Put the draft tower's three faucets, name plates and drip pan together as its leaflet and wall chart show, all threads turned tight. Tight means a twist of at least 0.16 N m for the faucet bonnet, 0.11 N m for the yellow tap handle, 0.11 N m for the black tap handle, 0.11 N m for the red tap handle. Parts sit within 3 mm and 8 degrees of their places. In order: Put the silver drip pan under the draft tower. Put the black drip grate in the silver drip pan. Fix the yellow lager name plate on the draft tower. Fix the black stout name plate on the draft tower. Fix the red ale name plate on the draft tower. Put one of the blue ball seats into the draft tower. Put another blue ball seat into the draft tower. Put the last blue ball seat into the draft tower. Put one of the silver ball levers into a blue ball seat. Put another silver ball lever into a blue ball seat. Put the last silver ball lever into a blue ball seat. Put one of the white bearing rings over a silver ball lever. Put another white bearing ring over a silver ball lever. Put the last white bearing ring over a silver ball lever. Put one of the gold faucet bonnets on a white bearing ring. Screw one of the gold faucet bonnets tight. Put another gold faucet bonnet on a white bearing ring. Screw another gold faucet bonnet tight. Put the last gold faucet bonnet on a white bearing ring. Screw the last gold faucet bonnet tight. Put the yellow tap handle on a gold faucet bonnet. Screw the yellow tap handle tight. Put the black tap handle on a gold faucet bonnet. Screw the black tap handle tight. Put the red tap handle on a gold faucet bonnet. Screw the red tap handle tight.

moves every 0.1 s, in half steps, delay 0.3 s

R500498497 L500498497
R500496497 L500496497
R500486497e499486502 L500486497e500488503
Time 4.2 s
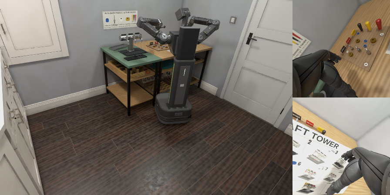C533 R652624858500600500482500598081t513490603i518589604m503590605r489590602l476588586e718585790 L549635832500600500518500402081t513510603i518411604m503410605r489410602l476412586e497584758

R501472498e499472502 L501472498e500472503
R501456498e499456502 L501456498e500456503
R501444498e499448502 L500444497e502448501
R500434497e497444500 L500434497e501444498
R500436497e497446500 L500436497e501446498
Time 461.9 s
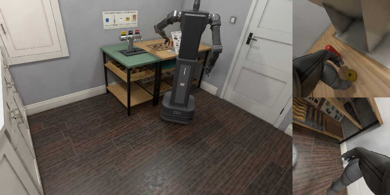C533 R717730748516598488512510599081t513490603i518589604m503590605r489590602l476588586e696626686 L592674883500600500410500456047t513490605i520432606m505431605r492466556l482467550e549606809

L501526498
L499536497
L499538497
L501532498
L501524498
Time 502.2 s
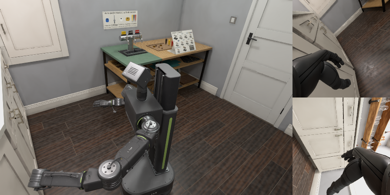C533 R408738567435561546424453455081t513490603i518589604m503590605r489590602l476588586e527710559 L390715371501600500562500421040t513487604i520434605m505434605r492466555l482467550e475666353

R501510501e500510500 L501508501e500510500
R501518501e500520500 L501516501e500518500
R501526499e500528503 L501526501e500528500
R501534499e500536503 L500534500e500536500
R500542500e499544501 L501542499e500544500
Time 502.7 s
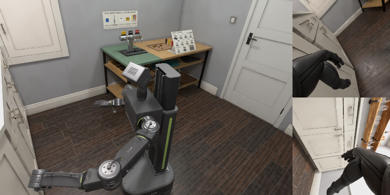C533 R408739567435561546424453455081t513490603i518589604m503590605r489590602l476588586e527711559 L390716371501600500562500421040t513487604i520434605m505434605r492466555l482467550e475667353

R501550501e499550499 L501550499e500550500
R501558501e499556496 L503558500e500556500
R503564500e500558494 L501562501e499558501
R500562500e499558496 L501560501e499558501
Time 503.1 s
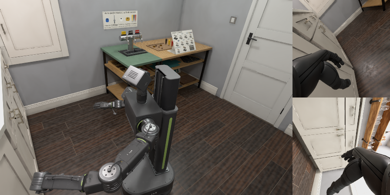C533 R408744567435561546424453455081t513490603i518589604m503590605r489590602l476588586e527716559 L390722371501600500562500421040t513487604i520434605m505434605r492466555l482467550e475672353

R500556500e499554499 L500554500e499554501
R500552500e500552500 L500550500e500552500
R501550501e500552500 L501550501e500552500
R501552501e500552500 L501552501e500552500
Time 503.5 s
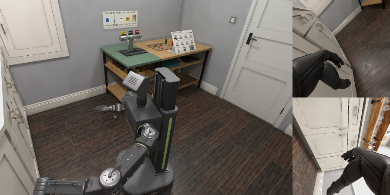C533 R408756567435561546424453455081t513490603i518589604m503590605r489590602l476588586e527728558 L390733371501600500562500421040t513487604i520434605m505434605r492466555l482467550e475684354

R501550501e500552500 L503550500e500552500
R501552499e500552500 L501550499e500552500
R501550499e500552500 L500548500e500552500
R501548499e500552503 L500548500e499552501
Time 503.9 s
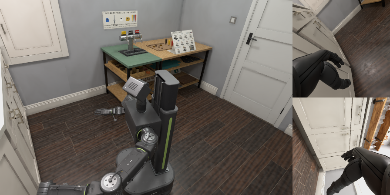C533 R408763567435561546424453455081t513490603i518589604m503590605r489590602l476588586e527735558 L390741372501600500562500421040t513487604i520434605m505434605r492466555l482467550e475691354

R500552500e500554503 L501552501e500554500
R501556501e499556501 L501554501e500556500
R501558501e499558499 L501558501e500558500
R501556501e500556500 L500556500e500556500
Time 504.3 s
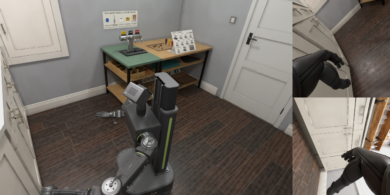C533 R408772567435561546424453455081t513490603i518589604m503590605r489590602l476588586e527743558 L390750371501600500562500421040t513487604i520434605m505434605r492466555l482467550e475700354

R500556500e500556500 L501556499e500558500
R500554500e499554501 L501552499e500556500
R500552500e500554500 L503552500e500554500
R500550500e500552500 L501550501e500552500
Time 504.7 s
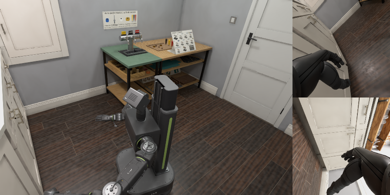C533 R408782567435561546424453455081t513490603i518589604m503590605r489590602l476588586e527753558 L390759372501600500562500421040t513487604i520434605m505434605r492466555l482467550e475709354

R500548500e500552500 L500548500e499550501
R500552500e500552500 L500552500e499552501
R501552501e500552500 L500550500e499552501
R501550501e500552500 L501550501e500552500
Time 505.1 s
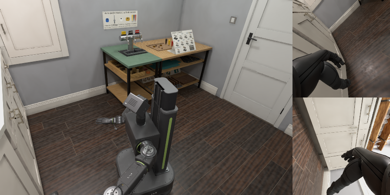C533 R408791567435561546424453455081t513490603i518589604m503590605r489590602l476588586e527762558 L390768371501600500562500421040t513487604i520434605m505434605r492466555l482467550e475718353

R501550499e500552500 L501550501e500552500
R501550499e501552501 L500548500e500552500
R500554500e500554500 L500554500e500556500
R500554500e500554500 L500554500e500554500
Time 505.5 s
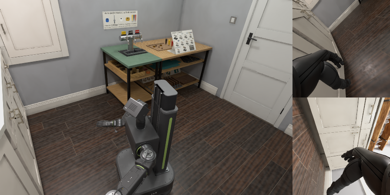C533 R408800567435561546424453455081t513490603i518589604m503590605r489590602l476588586e527771558 L390777371501600500562500421040t513487604i520434605m505434605r492466555l482467550e475727354

R500552500e500552500 L501552501e500554500
R500550500e500550500 L500548500e500550500
R501548501e500548500 L501546499e500550500
R501548501e500550500 L501548499e500548500
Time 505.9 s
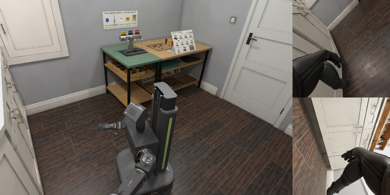C533 R408810567435561546424453455081t513490603i518589604m503590605r489590602l476588586e527782558 L390788371501600500562500421040t513487604i520434605m505434605r492466555l482467550e475738354

R501550501e500552500 L501550501e500552500
R500550500e499552501 L501550501e500552500
R500550500e499552501 L500550500e500552500
R500550500e500552503 L500548500e500552500
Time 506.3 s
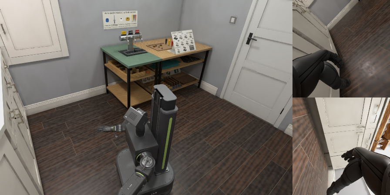C533 R408817567435561546424453455081t513490603i518589604m503590605r489590602l476588586e527788558 L390795371501600500562500421040t513487604i520434605m505434605r492466555l482467550e475745354

R500546500e501550504 L500544500e500550500
R500540500e500546506 L500538500e500546500
R500532500e501536504 L500530500e500538500
R500522500e501526501 L501524501
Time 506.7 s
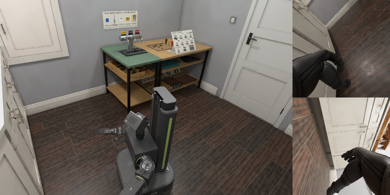C533 R408827567435561546424453455081t513490603i518589604m503590605r489590602l476588586e527799558 L390804371501600500562500421040t513487604i520434605m505434605r492466555l482467550e475756354

R500512500e500516500 L501514501
Re500508500
hold
hold
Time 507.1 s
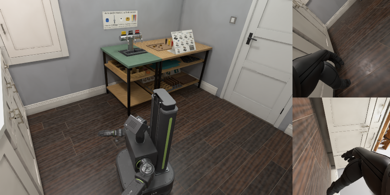C533 R408832567435561546424453455081t513490603i518589604m503590605r489590602l476588586e527805559 L390810371501600500562500421040t513487604i520434605m505434605r492466555l482467550e475761353

hold
L521516496494498506500
L544530490489498514500
L565546486483498520500
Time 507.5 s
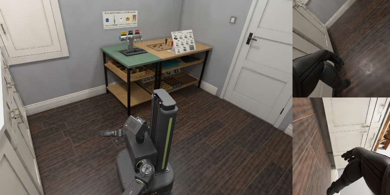C533 R408832567435561546424453455081t513490603i518589604m503590605r489590602l476588586e527805559 L390810372501600500562500421040t513487604i520434605m505434605r492466555l482467550e475761353

L575552484480498523500
L581558484479496524500e598506459
L582558486479496524500
L583560487480496525500
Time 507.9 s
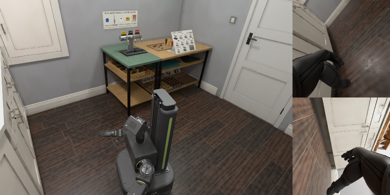C533 R408832567435561546424453455081t513490603i518589604m503590605r489590602l476588586e527805559 L397815370493599493563499422040t513487604i520434605m505434605r492466555l482467550e483762349

L583558484480498525500
L583560484480498525500
L582558486479498524500
L582560486479496524500
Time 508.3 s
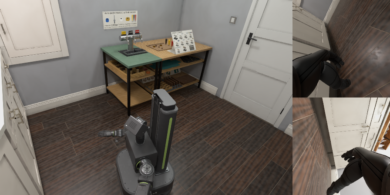C533 R408832567435561546424453455081t513490603i518589604m503590605r489590602l476588586e527805559 L410825367479596480565498424040t513487604i520434605m505434605r492466555l482467550e501763342

L582560486479496524500
L582560486477498525500
L581560484477498525500
L581560484477498525500
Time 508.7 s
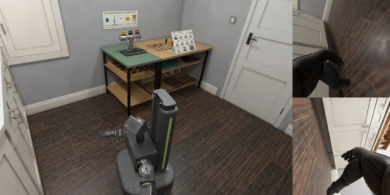C533 R408832567435561546424453455081t513490603i518589604m503590605r489590602l476588586e527805559 L424836363466588467567498426040t513487604i520434605m505434605r492466555l482467550e516766340

L579560486479498524500
L578558484479498524500
L576558486479498524500
L571554489480498523500
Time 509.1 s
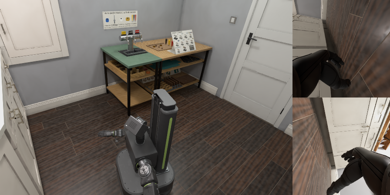C533 R408832567435561546424453455081t513490603i518589604m503590605r489590602l476588586e527805559 L437846360455577456569499427040t513487604i520434605m505434605r492466555l482467550e530770342

L564546490482498521500
L552536493486500517500
L540528494490500513500
L525518497494500508500
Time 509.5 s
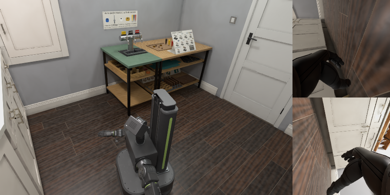C533 R408832567435561546424453455081t513490603i518589604m503590605r489590602l476588586e527805559 L450855357446565446570499429040t513487604i520434605m505434605r492466555l482467550e537772343

hold
hold
hold
hold
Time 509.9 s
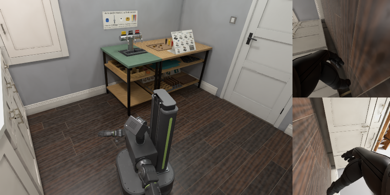C533 R408832567435561546424453455081t513490603i518589604m503590605r489590602l476588586e527805559 L456859356442558443570500429040t513487604i520434605m505434605r492466555l482467550e538774344

hold
hold
L499500499
hold
L499500499
L499500499
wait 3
B502501500
B508505500
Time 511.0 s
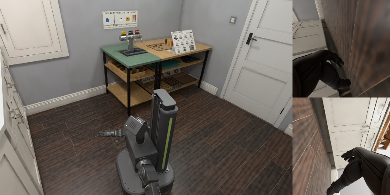C533 R408832567435561546424453455081t513490603i518589604m503590605r489590602l476588586e527805559 L456860356442557443570500429040t513487604i520434605m505434605r492466555l482467550e538774344

B517510500
B526516500
B535521500
B542526500
B548530501
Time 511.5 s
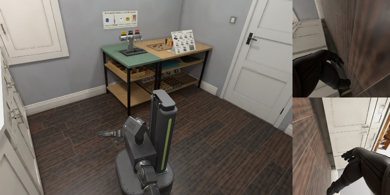C533 R405832564435561546424453455081t513490603i518589604m503590605r489590602l476588586e524805556 L453859353442557442570500429040t513487604i520434605m505434605r492466555l482467550e536774341

B553533501
B556534500
B557535500
B557535500
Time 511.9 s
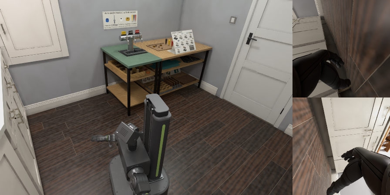C533 R390832545435561546424453455081t513490603i518589604m503590605r489590602l476588586e507805534 L439859334442557442570500429040t513487604i520434605m505434605r492466555l482467550e519774319

B555534500
B552532500
B547529501
B540525501
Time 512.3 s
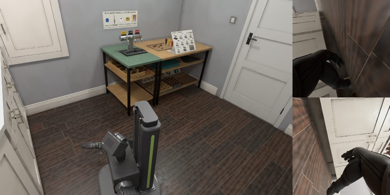C533 R375832525435561546424453455081t513490603i518589604m503590605r489590602l476588586e494805517 L423860314442557443570500429040t513487604i520434605m505434605r492466555l482467550e506774302

B532520500
B524515500
B515509500
hold
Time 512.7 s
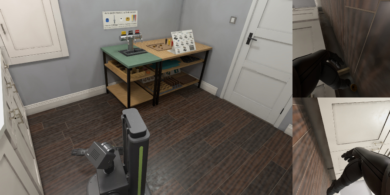C533 R360832506435561546424453454081t513490603i518589604m503590605r489590602l476588586e479805498 L409860295442558442571500429040t513487604i520434605m505434605r492466555l482467550e491774283

hold
L497500497t500501500i500499500m500499500 B500500500
L487508484497506500500t500505500i500495500m500495500
L473516467496510501500
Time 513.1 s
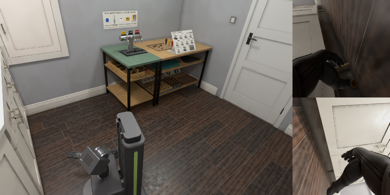C533 R355832500435561546424453454081t513490603i518589604m503590605r490590602l476588586e474805492 L403860288442558443570500429040t513487604i520434605m505434605r492466555l482467550e486774277

L465520456496514501500
L460522449496516501500i500499500
L459524448494516500500
L459524445493516501500
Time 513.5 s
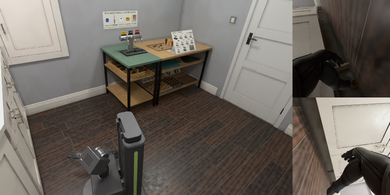C533 R355832500435561546424453454081t513490603i518589604m503590605r489590602l476588586e474805492 L401861286440557443569500427048t513491604i520430605m505430605r492466555l482467550e485775277

L458524446493516501500
L459524445493516501500
L462524450494514500500
L465522453494514500500
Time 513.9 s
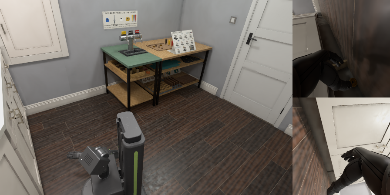C533 R355832500435561546424453454081t513490603i518589604m503590605r489590602l476588586e474805492 L394865278434554448561498421050t513492604i520429605m505429605r492466555l482467550e481780277

L472516463496512499500
L477512472496508499500
L486506483
hold
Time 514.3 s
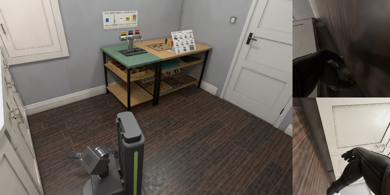C533 R355832500435561546424453454081t513490603i518589604m503590605r489590602l476588586e474805492 L388869269429552452554496416050t513492604i520429605m505429605r492466555l482467550e474784277

hold
hold
L489502503494502503500
L477506503489502506500
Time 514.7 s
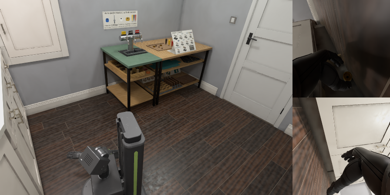C533 R355832500435561546424453454081t513490603i518589604m503590605r489590602l476588586e474805492 L385871265428552454551494414050t513492604i520429605m505429605r492466555l482467550e470786278

L467510504483502508500
L463510503483500508500
L463508500484500507500
L463506497489500506500
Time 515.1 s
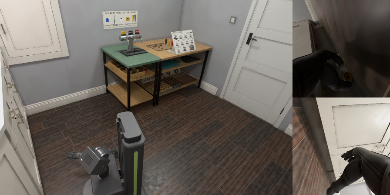C533 R355832500435561546424453454081t513490603i518589604m503590605r489590602l476588586e474805492 L381871265426547452550491414050t513492604i520429605m505429605r492466555l482467550e468788278

L463506494492500503500
L465504490
L467504490
L473504490
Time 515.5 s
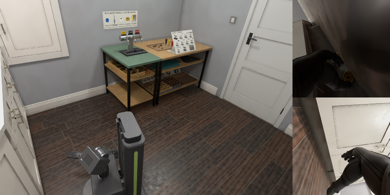C533 R355832500435561546424453454081t513490603i518589604m503590605r490590602l476588586e474805492 L375873265425541449550486415050t513492604i520429605m505429605r492466555l482467550e464793280

hold
L492500497
hold
hold
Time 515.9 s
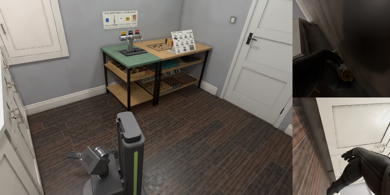C533 R355832500435561546424453454081t513490603i518589604m503590605r489590602l476588586e474805492 L371874263425541448550485415050t513492604i520429605m505429605r492466555l482467550e460794281

hold
L493498496
L486500491
L483500489
L482502490
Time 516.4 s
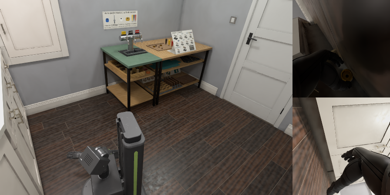C533 R355832500435561546424453454081t513490603i518589604m503590605r489590602l476588586e474805492 L370874263425541448551485415050t513492604i520429605m505429605r492466555l482467550e459794281

L482502490
L483502491
L487500493
L490500493
